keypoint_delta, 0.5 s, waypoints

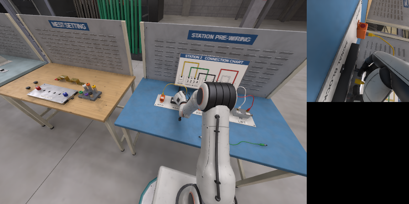R 295 721 740, 64 42 64, -67 -8 73, 16, tips 24 39 155, 25 92 157, 9 61 100, -14 59 86, -31 57 78. Base. Camera 779, 0 72 69, 100 0 0

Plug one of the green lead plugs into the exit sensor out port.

R490493490497499503503500496t500502499i500500500m499501505r500499507l500499504 B500500500
